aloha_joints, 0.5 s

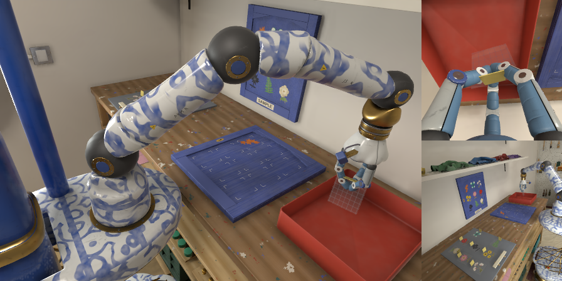R joints 42 42 13 67 -8 72 -84, 534 -321 151, 1 1 -100, 58 82 2, 0, tips 0 -6 145, 8 0 146, -4 5 146. Torso joints 494. Base. Camera -65 -525 593, 51 68 -53, 81 -59 3
[0.733, 0.733, 0.232, 1.164, -0.144, 1.254, -1.470, 0.00, 0.000, -0.006, 0.145, 0.008, 0.000, 0.146, -0.004, 0.005, 0.146, 0.494, 0.000, 0.000, 0.000]

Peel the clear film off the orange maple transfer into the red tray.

[0.725, 0.730, 0.229, 1.168, -0.149, 1.252, -1.458, 0.15, 0.000, 0.013, 0.133, -0.018, -0.011, 0.127, 0.019, -0.011, 0.126, 0.494, 0.000, 0.000, 0.002]
